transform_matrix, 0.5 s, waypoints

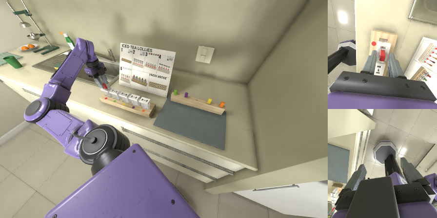R 327 -232 319, 0 0 -100, -57 -82 0, 94. L 217 726 137, 0 0 -100, 91 41 0, 32. Head 46 50. Camera 103 56 561, 44 47 -77, 72 -69 0
right matrix: 0.820 -0.572 0.000 0.327 -0.572 -0.820 0.003 -0.232 -0.002 -0.003 -1.000 0.319; gripper: 0.094
left matrix: -0.413 0.911 0.001 0.217 0.911 0.413 -0.003 0.726 -0.003 0.000 -1.000 0.137; gripper: 0.032
head: 0.809 0.872

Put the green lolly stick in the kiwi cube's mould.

right matrix: 0.818 -0.576 0.000 0.327 -0.576 -0.818 -0.003 -0.233 0.002 0.002 -1.000 0.320
left matrix: -0.415 0.910 0.001 0.267 0.910 0.415 -0.006 0.678 -0.006 -0.002 -1.000 0.167
